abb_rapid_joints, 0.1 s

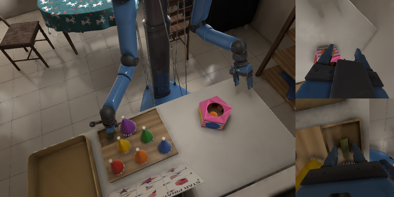R joints 41 5 80 -9 -77 -131, 369 -512 41, 0 -20 -98, -100 -3 0, 46. L joints 10 -13 120 0 -77 97, 456 281 186, 49 9 -86, 82 27 50, 70. Torso joints 779. Base. Camera 900 -361 1094, -53 11 -84, 35 93 -10
T_ROB_R: MoveAbsJ [40.9,5.1,79.8,-9.0,-77.2,-131.1], vmax, fine, tool0;
T_ROB_R: g_MoveTo 45.9;
T_ROB_L: MoveAbsJ [9.9,-12.9,120.1,-0.1,-77.0,97.0], vmax, fine, tool0;
T_ROB_L: g_MoveTo 70.0;
Set_torso [778.7];
Set_base [0.0,0.0,0.0];

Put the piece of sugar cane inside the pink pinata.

T_ROB_R: MoveAbsJ [41.1,5.6,77.6,-9.1,-75.4,-131.0], vmax, fine, tool0;
T_ROB_R: g_MoveTo 43.5;
Set_base [0.1,0.1,0.0];
